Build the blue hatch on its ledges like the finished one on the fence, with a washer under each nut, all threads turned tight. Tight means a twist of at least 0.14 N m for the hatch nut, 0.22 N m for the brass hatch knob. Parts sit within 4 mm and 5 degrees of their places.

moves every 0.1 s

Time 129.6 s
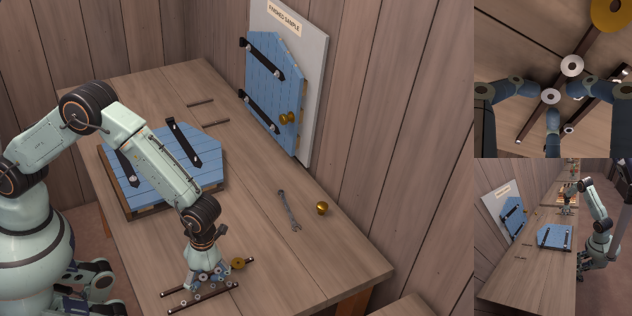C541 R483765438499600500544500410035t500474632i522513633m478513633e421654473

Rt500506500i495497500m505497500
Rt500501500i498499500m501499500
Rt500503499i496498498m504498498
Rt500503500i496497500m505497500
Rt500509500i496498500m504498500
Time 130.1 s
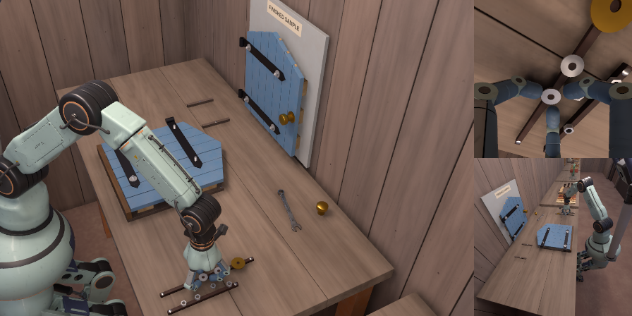C541 R483765438499600500544500410027t500478632i518511632m482510632e421654473

Rt500503501i497498501m503498501
Rt500503500i496498500m504498500
Rt500498500i499500500m501500500
Rt500501499i497498498m503498498
Rm503498497
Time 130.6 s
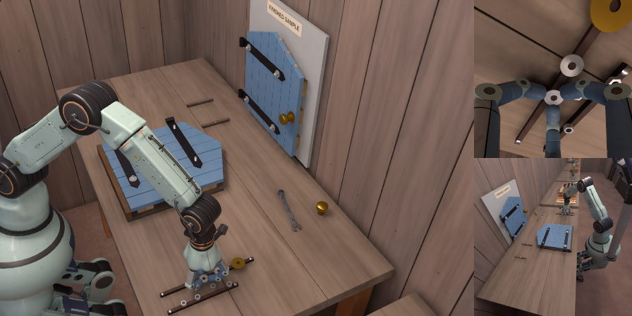C541 R484765438499600500544500410020t500482632i516509633m485509633e421654473

R500500500t500503499i496498498m504498498
R500496500
R500490500
R500483500
R500476503
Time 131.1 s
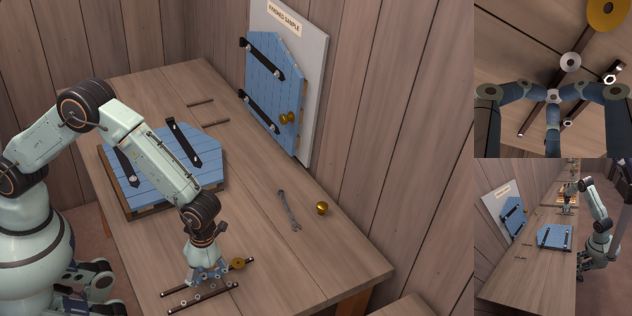C541 R484761438499600500544500410017t500484632i514508632m486508632e420652474

R497474517500497500500
R493476533500493500500
R490482545500491500500
R489489551500490500500
R489492553501489501500
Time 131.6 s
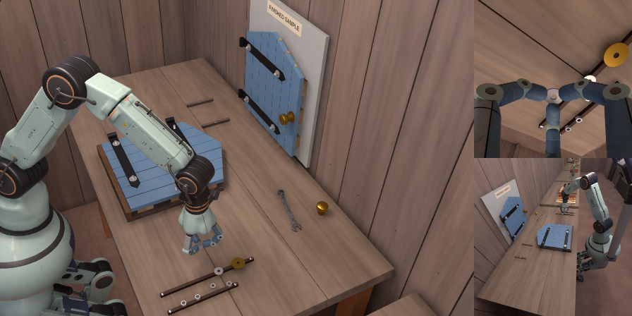C541 R480750454500600500553500415017t500484632i514508632m486508632e410642485

R489493553501489501500
R488493554501489500500
R488494554501489500500
R489494554500490500500
R489495554500490500500
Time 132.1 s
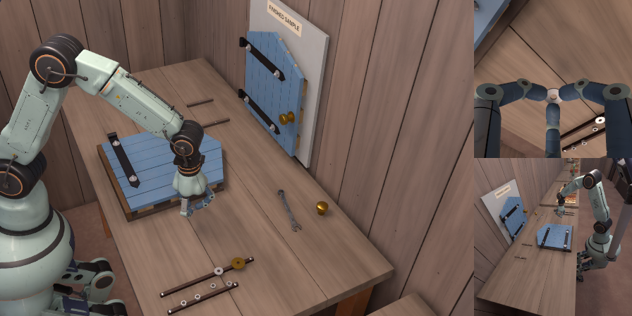C541 R473746486500600499571499429017t500484632i514508632m486508632e401636496

R489496554501489501500
R489496554501489501500
R489496553501489500500
R488497554501489500500
R488497554501489501500
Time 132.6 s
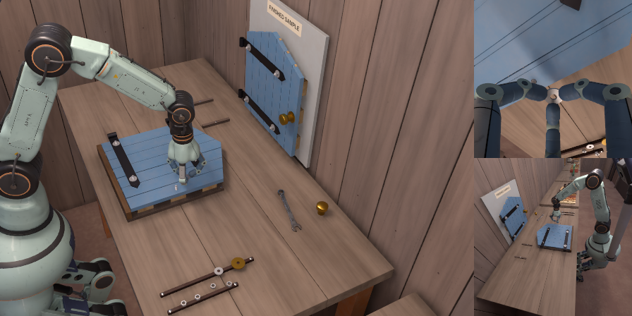C541 R466744516500600499584500446017t500484632i514508632m486508632e395634504

R489497554501489501500
R489497555501489500500
R489497554501490500500
R489497553501490500500
R489497554501489500500
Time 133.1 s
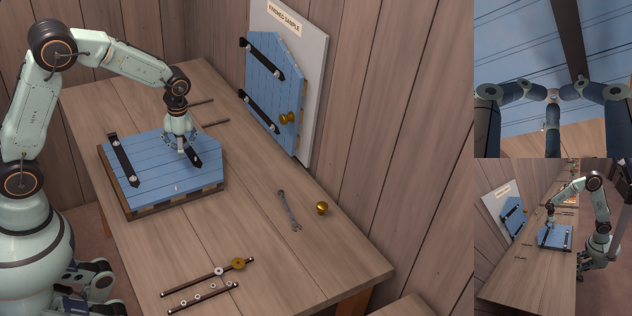C541 R460742546500600499593500464017t500484632i514508632m486508632e394635511

R488497555501489500500
R488498554501490501500
R489497554501489501500
R489498553500489500500
R490501548500490500500
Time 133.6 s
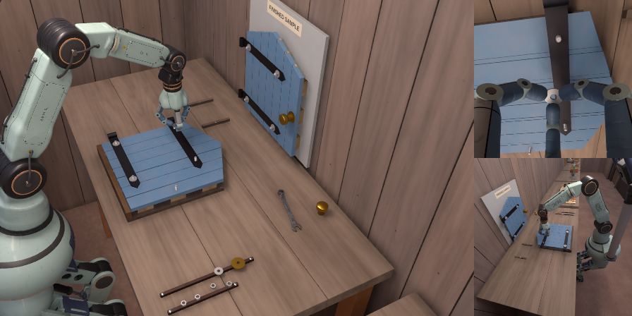C541 R453741576500600499599500485017t500484632i514508632m486508632e397640523

R491505542501492500500
R495509525501495500500
R498512510
R499508501
R500502500501500500500
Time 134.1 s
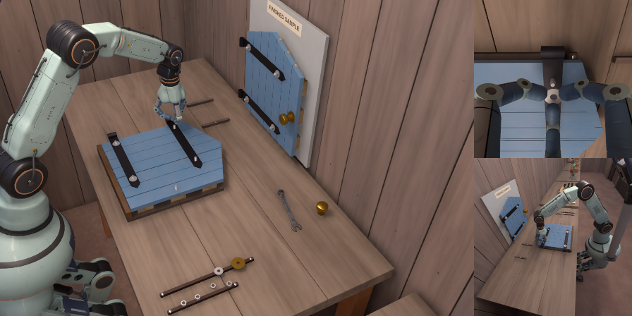C541 R450745588500600499600500493017t500484632i514508632m486508632e399645530

R500500500i497500499
hold
R500501499
R500505499t500501499
R500510500
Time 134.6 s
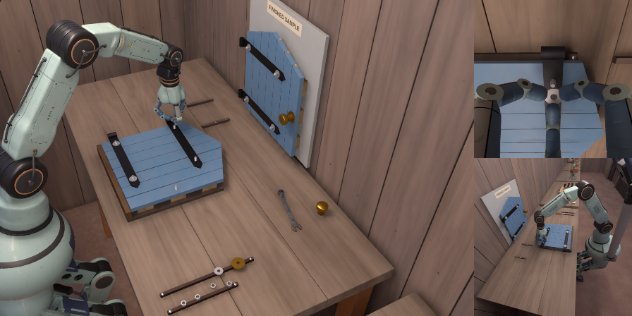C541 R450746588500600500600500493017t500484632i514509632m486508632e399645530

R500514500
R500514500
R500511499
R500507500
R500507500
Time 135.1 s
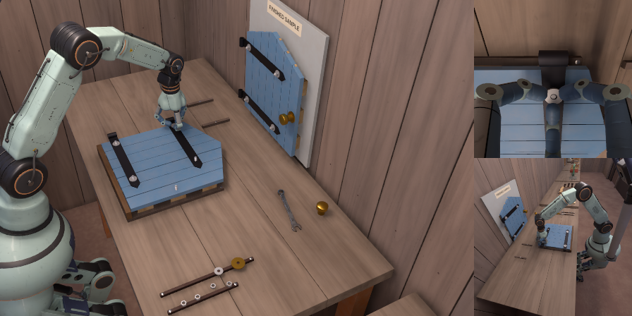C541 R450752588500600500600500493017t500484632i514509632m486508632e401646532

R500508500
R500506500
Ri497499498
hold
hold
Ri499499499m501500499
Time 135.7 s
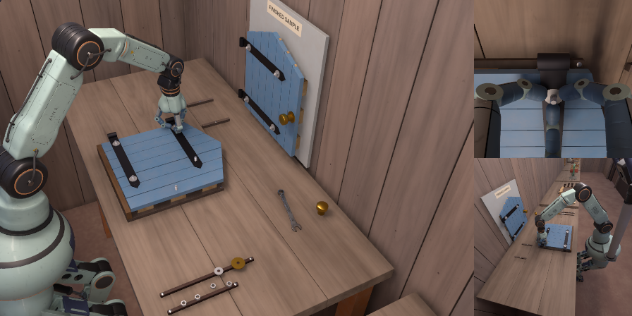C541 R450755588500600500600500493017t500484632i514509632m486508632e401647532

Rt500501500i500500501m501500500
Rt500498500i502501500m498501500
Rt500495500i504502500m496502500
R500500500t500495500i504503500m496502500
hold
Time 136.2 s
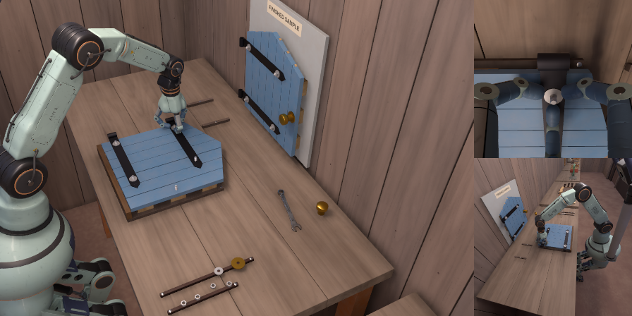C541 R450755588500600500600500493025t500479632i517510632m483510632e401647532

Ri502501500m498501500
hold
R500496500
R500490500t500499500
R501481495500501500500m499501500
R504471487500503500500
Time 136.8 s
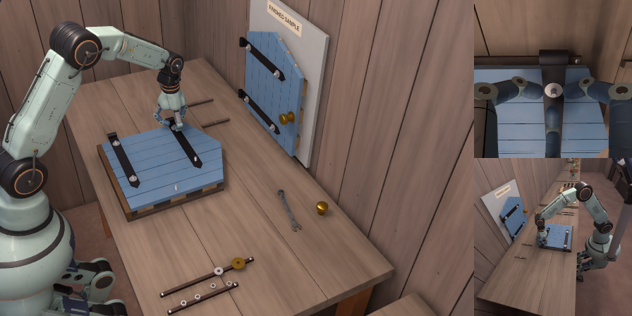C541 R450750587500600500600500492027t500478632i519511632m481511632e400645530

R508473473500506500500t500497501i503502501m497502501
R512486458500508500500t500497501
R515497449500510500500i503501500m498501500
R517501446500511500500
R516502445499511500500i501500500
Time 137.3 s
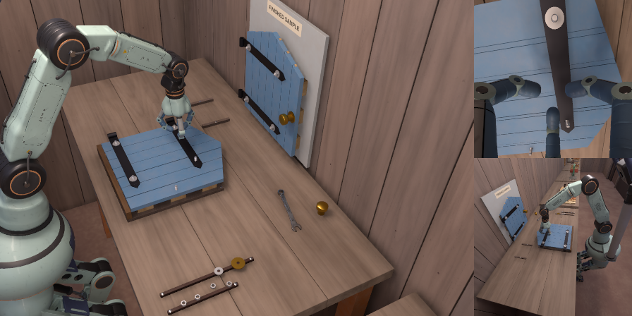C541 R457743564500600501597500476034t500475633i522512633m479512633e397638518

R515502447499511500500
R515502447499511500500
R516503447499511500500
R516502446500512500500
R516502445499511500500
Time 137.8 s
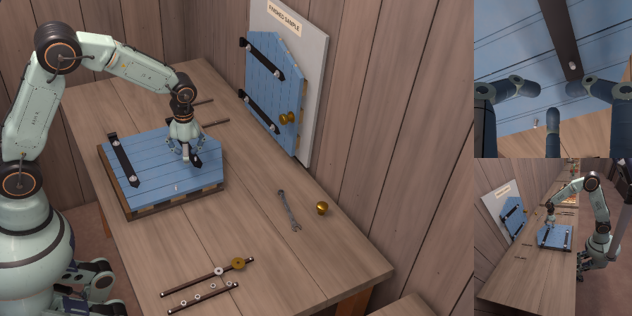C541 R466744535500600501590501456034t500475633i522512633m478512632e397636509

R516502446499511500500
R515502447499511500500
R515502447499511500500
R516503447499511500500
R516503446499511500500
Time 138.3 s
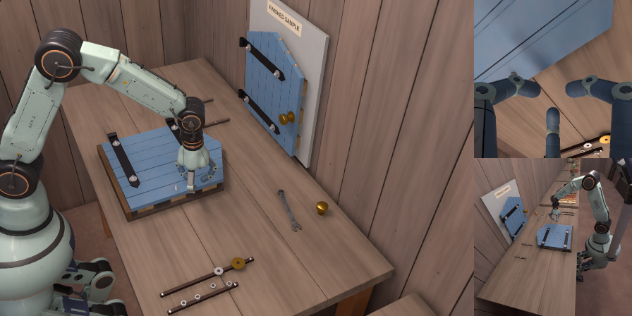C541 R475745505499600501578501438034t500475633i522512633m478512632e402637501

R515504446499511500500
R516504447499511500500
R516506448499511500500
R515507448500511499500
R515507447500511499500
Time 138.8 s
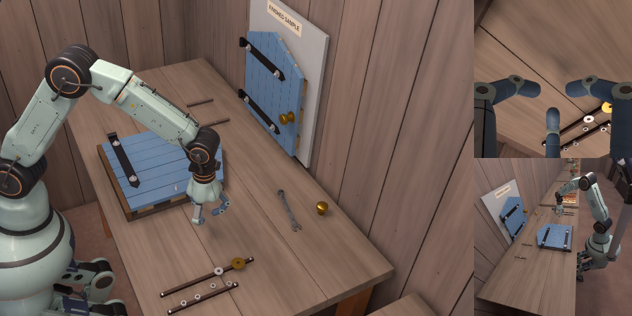C541 R483748479499600501565501424034t500475633i522512633m478512632e411642491

R515507446499511500500
R515508448499510500500
R515509450499510500500
R514509454499510500500
R510510466499507499500
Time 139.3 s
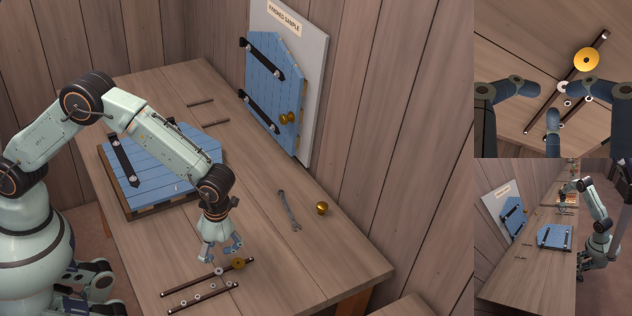C541 R492753448499600501547502412034t500475633i522512633m478512632e421652478

R505512482499503499500
R502510495
R500505499
hold
hold
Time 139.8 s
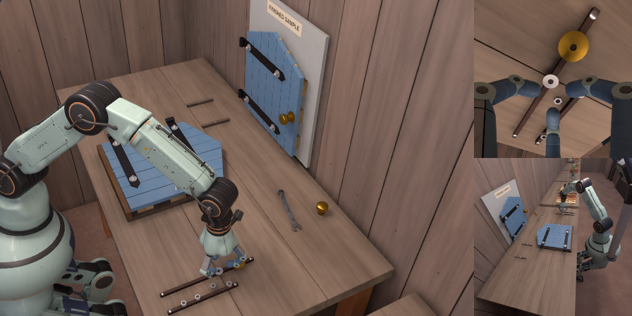C541 R494757443500600500544500410034t500475633i522512633m478512632e423655475

hold
hold
R501505501500501500500
R501511501
R500515501501500500500
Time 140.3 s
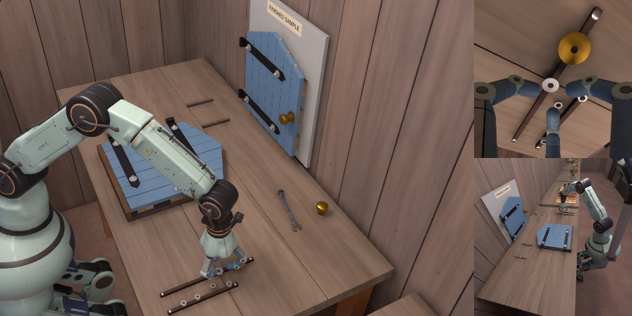C541 R494760443500600500543501410034t500475633i522512633m478512632e424656475

R500516501
R500514500
R500511500
R500506500
hold
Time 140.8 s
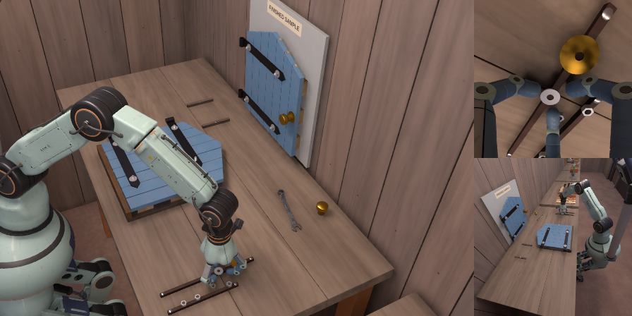C541 R494765443500600501544501410034t500475633i522512633m478512632e426659474

hold
Rt500511500i490495500m509495500
Rt500502499i497499499m502499499
Rt500504500i496498500m503498500
Rt500503500i495497500m504498500
Rt500503500i496497500m504498501
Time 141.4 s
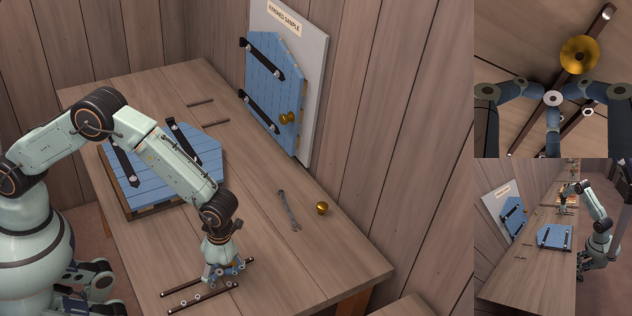C541 R494765443500600501544501410023t500481633i517510633m483510632e426659474

Rt500504500i495497500m504498500
Rt500500499i498499499m501499499
Rt500502498i496498497m503498497
R500498500
R500494500
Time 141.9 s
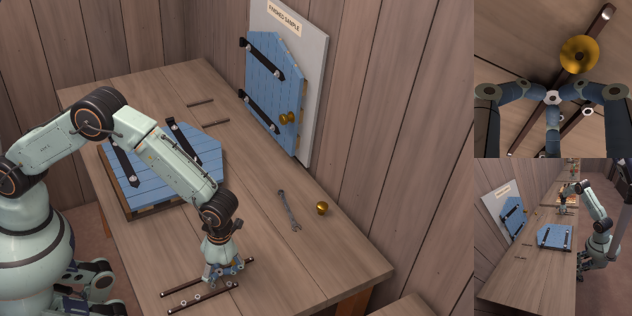C541 R494765443500600501544501410018t500482632i514508633m485509632e426658474

R500487500
R500479500
R498475509
R495474525
R492478540
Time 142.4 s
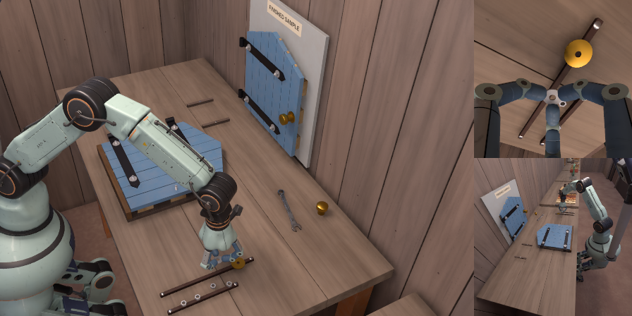C541 R493755446500600501544501410017t500483632i514508632m485508632e421652478

R490486549
R489491554
R489493554
R489493553
R489493554
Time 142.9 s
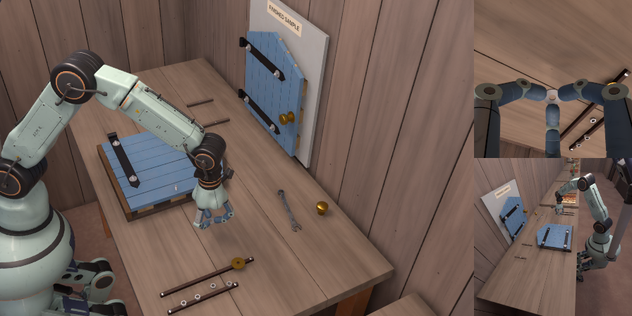C541 R486748477500600500544500410017t500483632i514507632m485508632e412643491

R489493554
R489493554
R489493554
R489493554
R489494554
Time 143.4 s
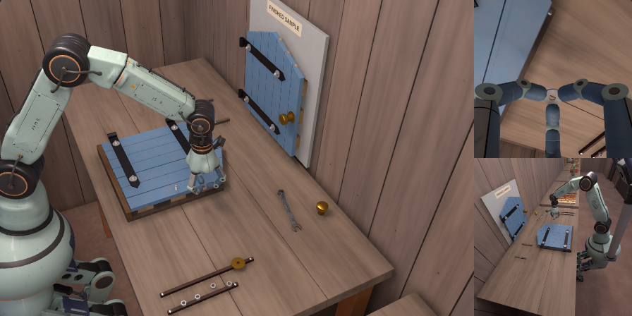C541 R480744507500600500544500410017t500483632i514507632m485508632e405639501

R489494554
R489494554
R489494553
R490497551
R490500547
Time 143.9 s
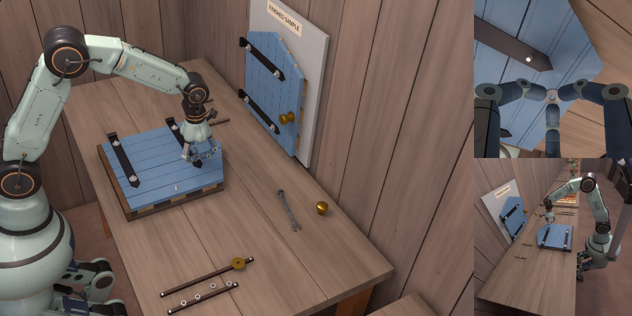C541 R474741536500600500544500410017t500483632i514507632m485508632e402639510

R493505534
R497511516
R500510504
R500505500
hold
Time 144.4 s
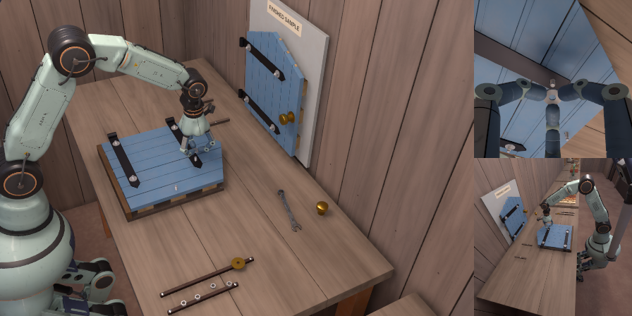C541 R472745545499600500544501410017t500483632i514507632m485508632e403640513

hold
R500500500
R500503500
R500508500
R500513500
R501514500499501500500
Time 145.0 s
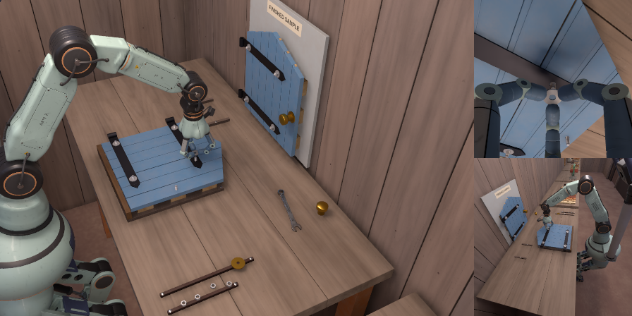C541 R472748545499600500544501410017t500483632i514507632m485508632e404641514

R501512500
R500509500500500500500
R500508500
R500508500
R500506500
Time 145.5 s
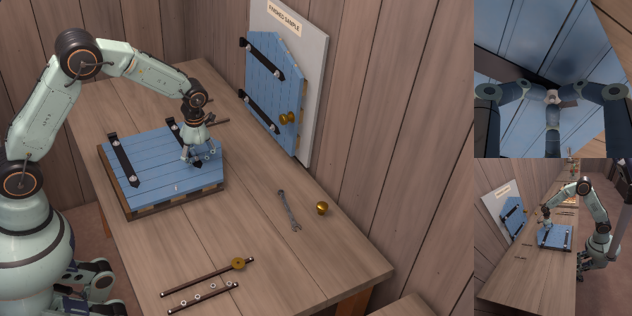C541 R472754545499600500543500410017t500483632i514507632m485508632e407643515

hold
hold
hold
Rt500501499i498500499m501500499
Rt500499500i499500500m501500500
Rt500498500i502501500m498501500
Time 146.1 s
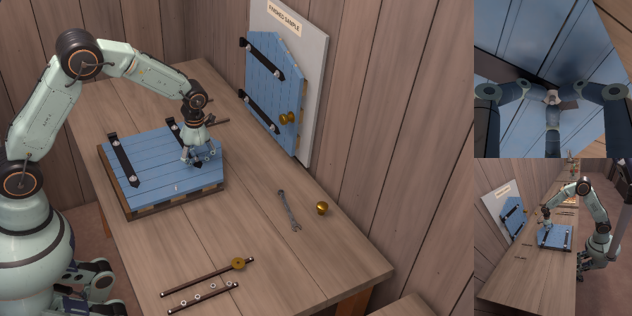C541 R472754545499600500543500410017t500483632i513508632m485508632e407643515

Rt500495500i504502500m496502500
Rt500496500
Ri504503500
Rt500499501i503502501m499501501
hold
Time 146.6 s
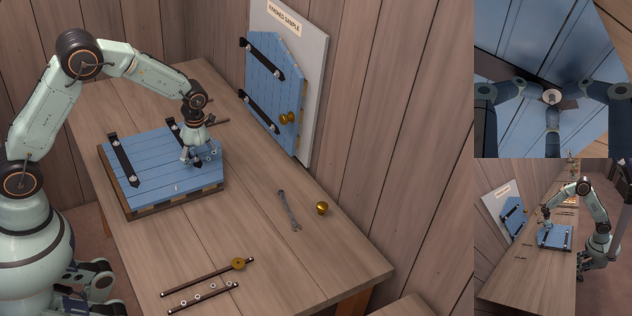C541 R472754545499600500543500410027t500478632i518510632m481510632e407643515

R500497500
R500491500
R502481496
R505470488
R509473474t500491501i508505500m492505500
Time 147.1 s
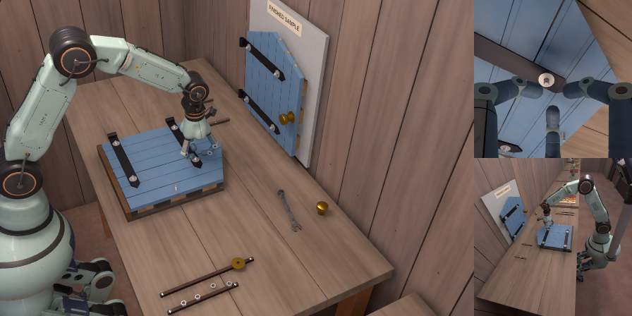C541 R473745542499600500543500410028t500478633i519511633m481511633e404641513

R514488459
R518500450t500492500i507504500
R519504447
R518504448
R518504448
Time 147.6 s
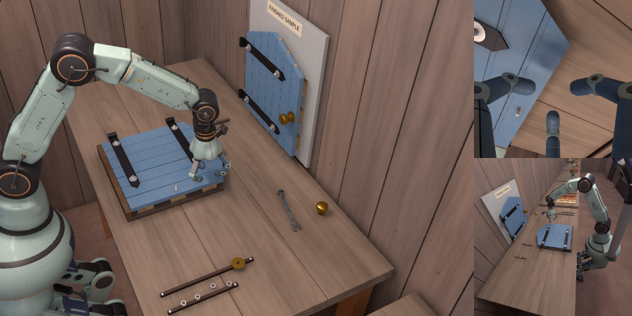C541 R482744517499600501543501410046t500468633i527516633m473516633e407641505

R519505447
R518506448
R518505448
R518506449
R518507448
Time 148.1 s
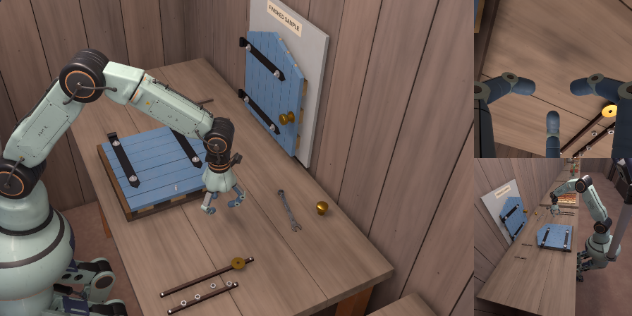C541 R494748485499600501543501410047t500468633i527516633m473516633e416646495

R518507448499499500500
R518507447
R518508448
R518509451
R516509455
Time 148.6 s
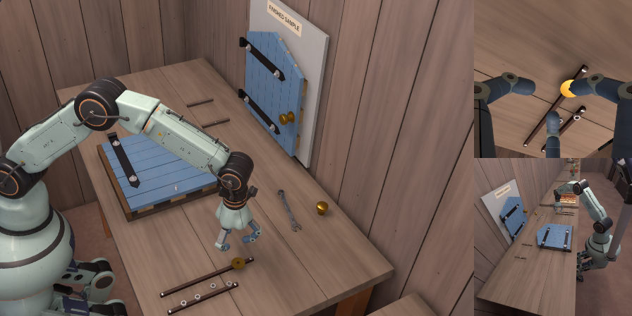C541 R503751460499600501544501410047t500468633i527516633m473516633e426657482

R511510467
R506513484
R502511495
hold
hold
hold
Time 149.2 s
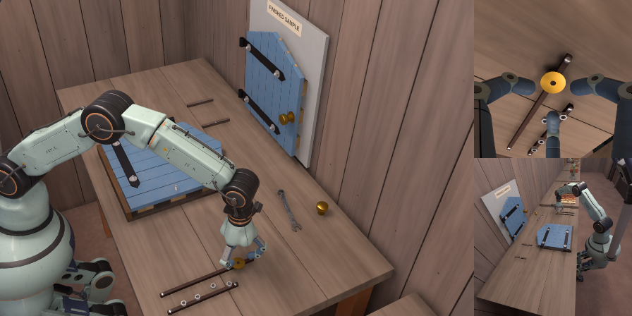C541 R506757450499600500544501410047t500468633i527516633m473516633e430663477

hold
hold
hold
R500500501
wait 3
R500505500
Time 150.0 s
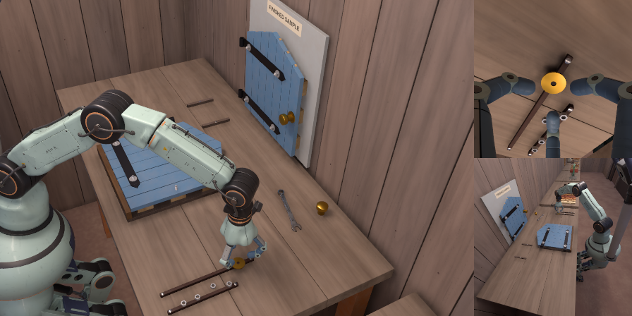C541 R506757451499600500544500410047t500468633i527516633m473516633e430663477

R501511500
R501515500501500500500
R500516499
R500514499
R500510500
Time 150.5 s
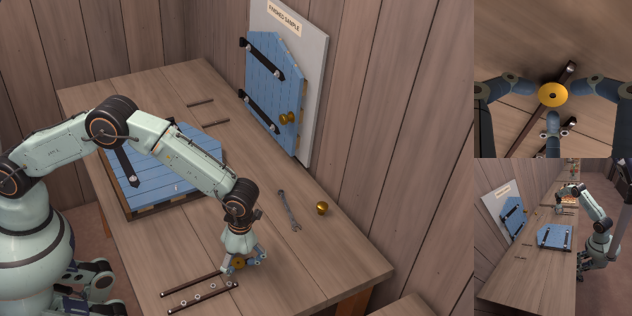C541 R506764450499600501544501410047t500468633i527516633m473516633e432666476

R500506500
R500502500
hold
Rt500505500i495497500m505497500
Rt500511500m509495500
Rm504497500
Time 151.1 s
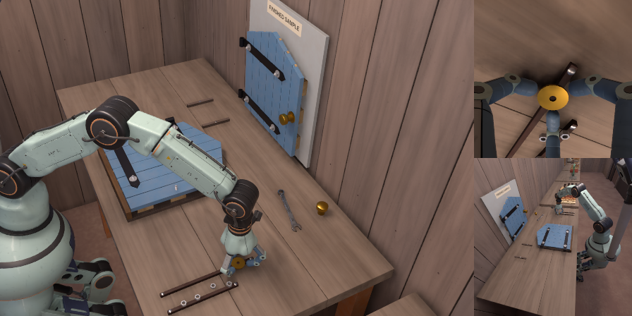C541 R506765450499600501544501410039t500473633i524514633m476514633e433666476

Rt500505500i495497500m505497500
Rt500499499i499499499m501499499
Rt500500498i496498497m505497497
R500500500t500502498i495497497m506497497
R500496500i496498498
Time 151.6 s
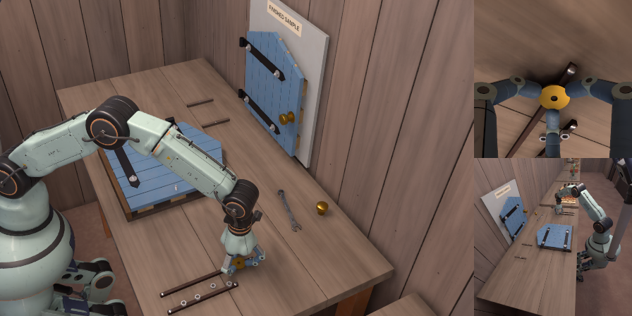C541 R506765450499600501544501410032t500476632i522512632m480511632e433666476

R500490500
R500483500i496498498
R499477502
R490474513
R481475525
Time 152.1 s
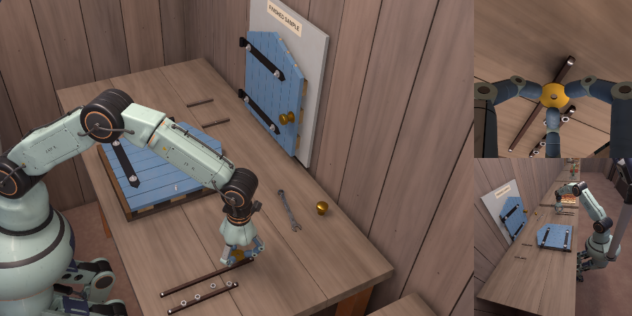C541 R506757451499600501544501410030t500477632i521512632m480511632e429660478

R473480535
R469487541500500500500
R468490544
R468491543
R467491543
